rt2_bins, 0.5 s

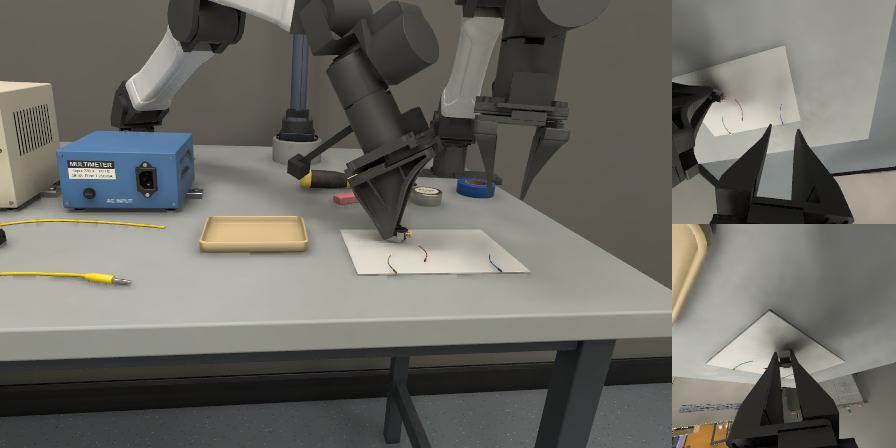R 438 138 18, 22 47 -86, -91 42 0, 16. L 474 261 84, 12 -4 -99, 31 95 0, 31. Camera 989 62 214, -94 2 -33, 1 100 5

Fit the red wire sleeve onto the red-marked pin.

0 121 125 136 130 134 134 214 130 119 127 129 127 126 213
